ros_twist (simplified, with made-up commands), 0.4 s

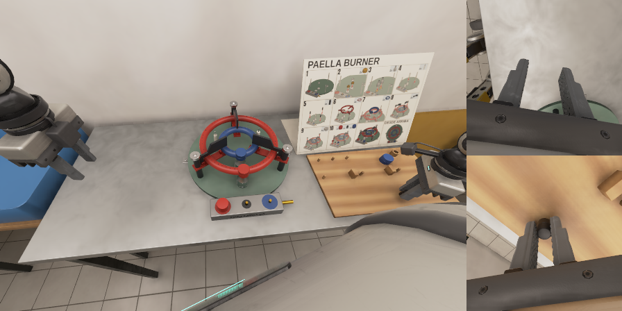R 138 -575 883, 0 0 -100, 68 -73 0, 16. L 435 193 1032, 0 0 -100, 91 -41 0, 38. Base. Head -22 52. Camera 110 -29 1342, 58 -23 -78, -37 -93 0

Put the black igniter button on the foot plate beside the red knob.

right_twist: {linear: {x: 0.067, y: 0.096, z: 0.057}, angular: {x: 0.00, y: 0.00, z: 0.18}}
right_gripper: {position: 0.000}
left_twist: {linear: {x: 0.000, y: 0.000, z: 0.000}, angular: {x: 0.00, y: 0.00, z: 0.00}}
left_gripper: {position: 0.038}
cmd_vel: {linear: {x: 0.000, y: 0.000}, angular: {z: 0.000}}
head: {pan: 0.00, tilt: 0.00}
